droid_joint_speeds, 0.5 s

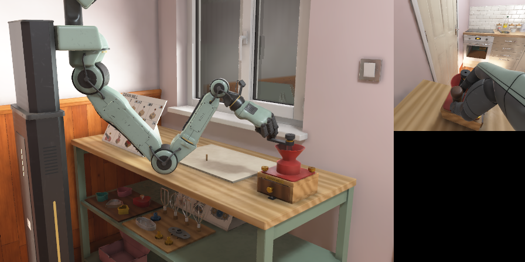R joints 34 35 115 -9 -101 55, 632 -365 212, 57 7 -82, 13 -99 0, 9, tips 22 36 148, 21 74 150, 8 54 76, -13 52 68. Torso joints 512. Base. Camera -444 -1419 573, 56 80 -23, 82 -57 0

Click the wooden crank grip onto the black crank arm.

[0.00, 0.00, 0.00, 0.00, 0.00, 0.00, 0.78, -0.004, -0.027, 0.001, -0.004, 0.031, 0.000, 0.000, 0.000, 0.010, 0.000, -0.006, 0.014, 0.000, 0.000, 0.000, 0.000]
